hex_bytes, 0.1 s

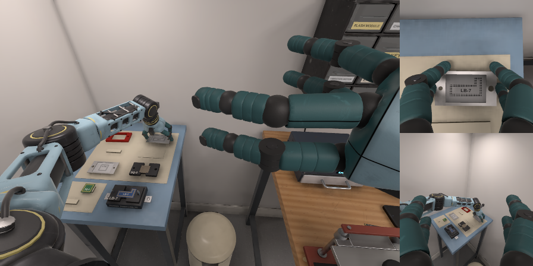R 58 83 165, -68 10 73, 72 -10 69, 112, tips 19 -66 131, 19 66 131, -19 66 131, -19 -66 131. L -177 559 664, 5 91 42, 99 0 -11, 57, tips 19 42 134, 19 -31 135, -19 -56 133, -19 55 133. Base. Camera 582, 0 64 77, 100 0 0

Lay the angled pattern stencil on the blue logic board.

7FF80380580080080000080080080080080080080080080080080080081980B7D38008008007FE800800800800800800800800800800800800800800800
